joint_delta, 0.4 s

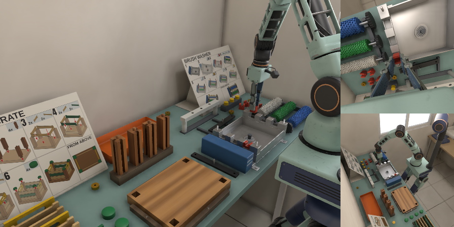R joints 22 33 -20 110 17 40 -51, 395 -286 116, 0 0 -100, 1 100 0, 20. Torso joints 385. Base. Camera -110 820 654, 61 -66 -45, -73 -68 0

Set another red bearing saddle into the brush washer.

R506510505499503491491480 B500500500
